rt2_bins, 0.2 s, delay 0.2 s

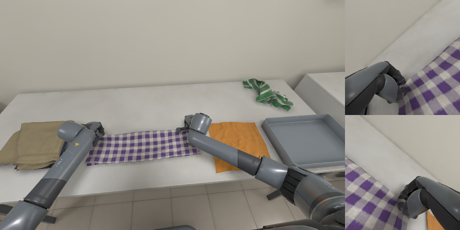R 589 -151 825, 1 1 -100, 100 -3 1, 0, tips 17 42 121, 25 59 124, 6 59 124, -13 55 121. L 599 313 825, -1 2 -100, -100 4 1, 0, tips 17 -42 121, 24 -58 125, 6 -57 124, -13 -53 121. Base. Head -7 49. Camera 128 -9 1489, 66 -8 -75, -12 -99 0

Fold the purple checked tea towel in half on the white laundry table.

0 129 128 128 128 128 128 202 128 126 128 128 129 128 128 129 128 128 129 128 130 128 128 128 128 128 204 128 129 128 128 127 128 128 127 128 128 125 128 128 128 128 128 128
